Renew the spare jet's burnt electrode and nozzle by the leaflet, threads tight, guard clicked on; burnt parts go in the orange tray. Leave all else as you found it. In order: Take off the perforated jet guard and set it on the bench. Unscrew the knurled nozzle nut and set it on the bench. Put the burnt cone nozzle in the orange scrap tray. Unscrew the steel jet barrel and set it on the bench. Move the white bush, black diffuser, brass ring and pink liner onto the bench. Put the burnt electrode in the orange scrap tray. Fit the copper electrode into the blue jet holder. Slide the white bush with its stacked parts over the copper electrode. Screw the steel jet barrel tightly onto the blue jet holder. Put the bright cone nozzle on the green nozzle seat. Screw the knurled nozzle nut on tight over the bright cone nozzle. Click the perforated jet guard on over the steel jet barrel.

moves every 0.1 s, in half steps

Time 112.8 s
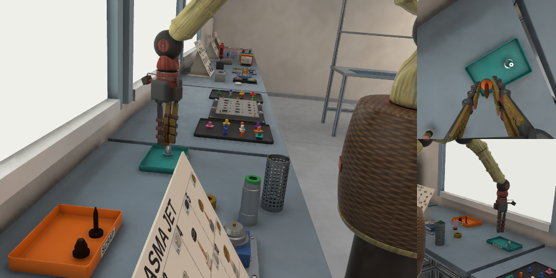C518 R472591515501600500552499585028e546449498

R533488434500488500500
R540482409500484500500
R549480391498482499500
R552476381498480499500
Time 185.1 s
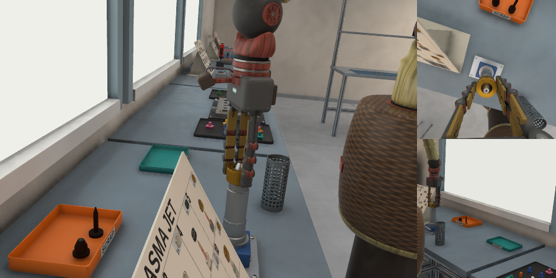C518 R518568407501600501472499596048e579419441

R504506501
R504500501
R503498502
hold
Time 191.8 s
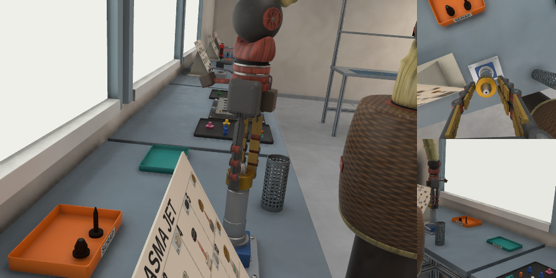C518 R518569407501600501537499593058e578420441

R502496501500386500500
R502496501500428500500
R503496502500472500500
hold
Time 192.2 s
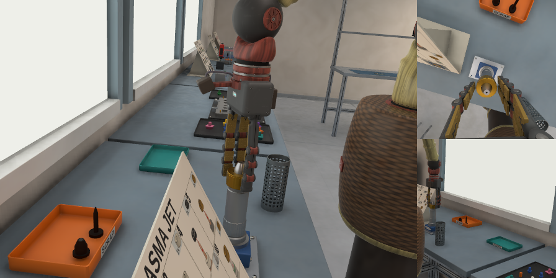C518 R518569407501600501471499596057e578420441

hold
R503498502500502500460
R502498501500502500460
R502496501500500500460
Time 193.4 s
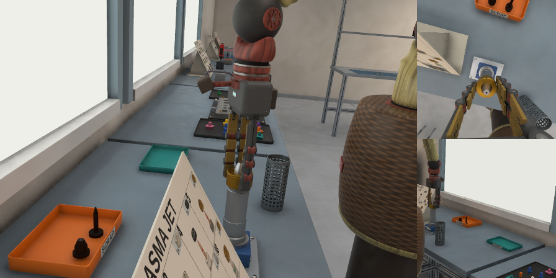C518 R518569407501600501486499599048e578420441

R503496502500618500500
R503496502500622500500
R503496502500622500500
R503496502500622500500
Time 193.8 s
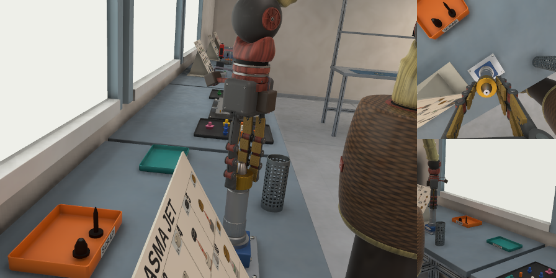C518 R518569407501600500567499574048e578420441

R503496502500622500500
R503496502502622501500
R503496502502622501500
R503496502500622500500
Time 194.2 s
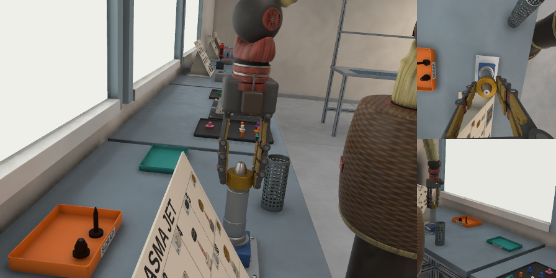C518 R518569407501600500600499494048e578420441

R503496502500622500500
R503496502500622500500
R503496502500622500500
R503496502502622501500
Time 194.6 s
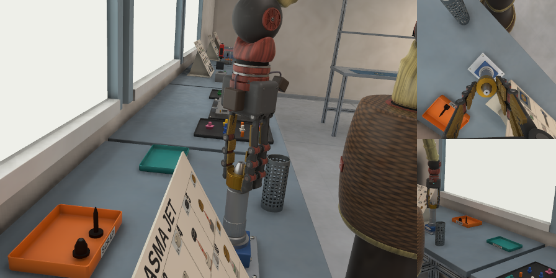C518 R518569407501600500557500418048e578420441

R503496502502622501500
R503496502502622501500
R503496502502622501500
R503496502502622501500
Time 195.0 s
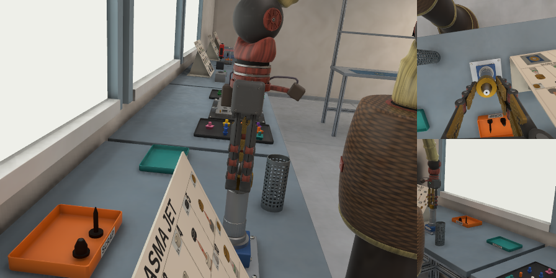C518 R518569407500600500471500404048e578420441

R503496502501622498500
R503496502501622498500
R503496502501622498500
R503496502503622500500
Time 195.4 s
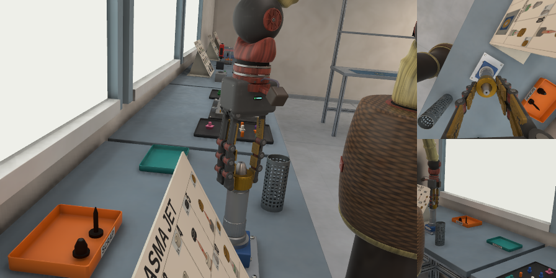C518 R518569407500600500407500462048e578420441

R503496502501622498500
R503496502500622500500
R503496502500622500500
R503496502500614500500
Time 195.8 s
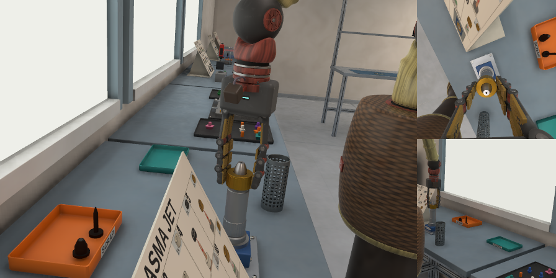C518 R518569407500600500413500549048e578420441

R503496502500572500500
hold
R503496502500504500500
hold
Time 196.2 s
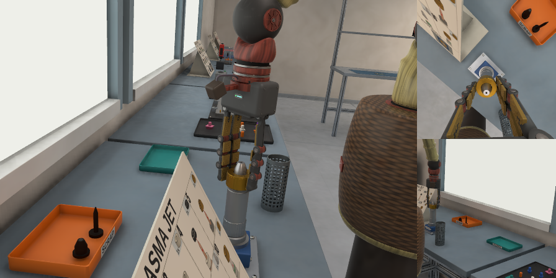C518 R518569407500600500433500574048e578420441

hold
R503496502500500500510
R503496502500500500509
hold
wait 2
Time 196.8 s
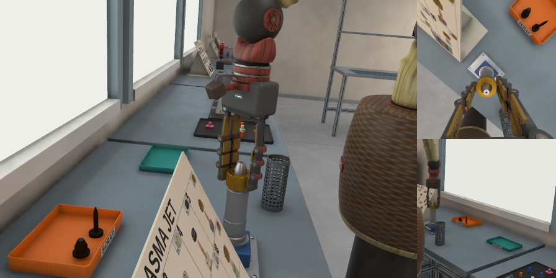C518 R518569407501600501433500574053e578420441

R503496500500498500500
R503496500500490500500
R502496501500450500500
R502496501500406500500
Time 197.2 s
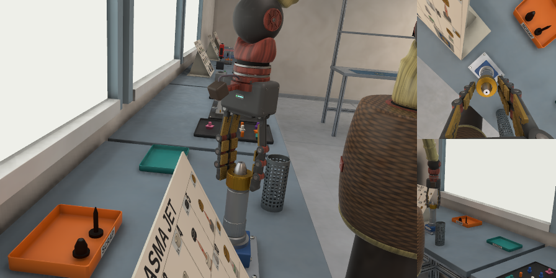C518 R518569407501600501423500563057e578420441

R502496501500382500500
R502496501500378500500
R503496502500378500500
R503498502500378500500
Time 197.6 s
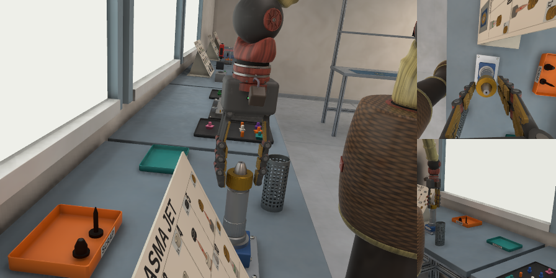C518 R518569407500600501402501481057e578420441

R503498502500378500500
R502496501498378499500
R502496501498378499500
R502496501500378500500
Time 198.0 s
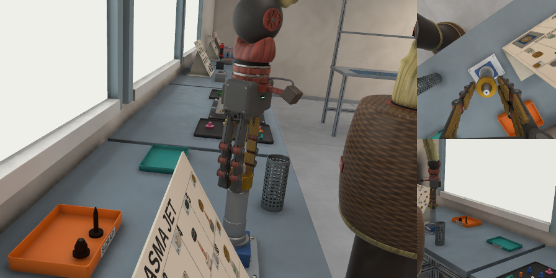C518 R518569407501600500454501411057e578420441

R503496502500378500500
R504496501500378500500
R503496502500378500500
R502496501500378500500
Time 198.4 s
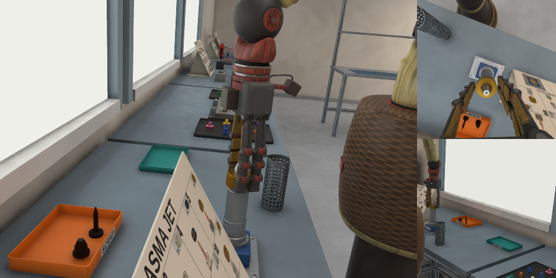C518 R518569407501600501540500409057e578420441

R502496501500378500500
R502498501500378500500
R503498502500378500500
R503496502498378499500
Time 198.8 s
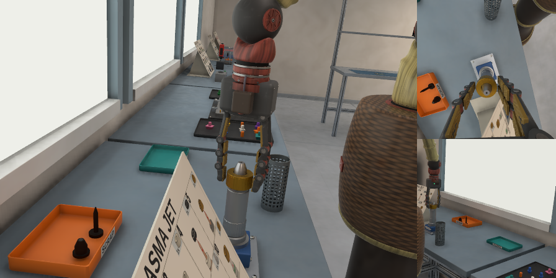C518 R518570407501600501597499475057e578420441

R504496501498378499500
R502496501499380502500
R502496501499378502500
R502496501500378500500
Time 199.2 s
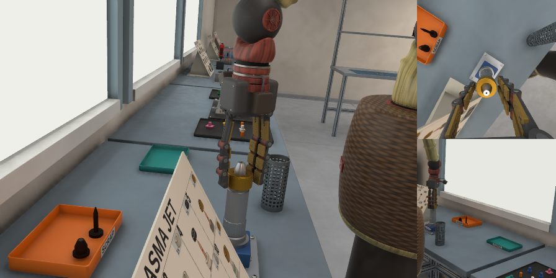C518 R518569407501600500580499559057e578420441

R504496501500378500500
R504496501500378500500
R503496502500378500500
R502496501500386500500
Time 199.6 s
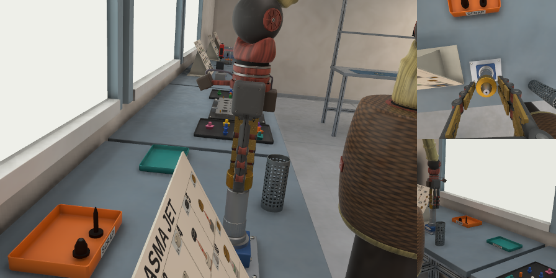C518 R518569407501600501504499600057e578420441

R502496501500428500500
hold
hold
R503496502497500500500
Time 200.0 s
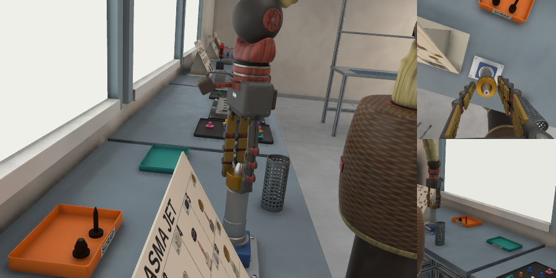C518 R518569407501600501472499596057e578420441

hold
R503496502500500500500
hold
R503498500
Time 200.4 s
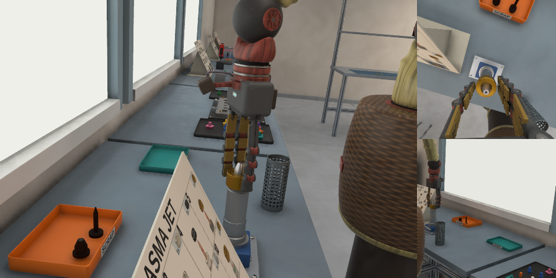C518 R518569407501600501472500596057e578420441

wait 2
R503496502500500500460
R503496502500500500460
R502496501500500500460
R502496501
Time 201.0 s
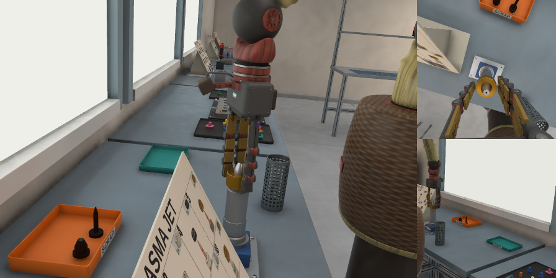C518 R518569407501600501472500596057e578420441

hold
R503496502499500502460
R503496502499500502460
R503496502500500500490
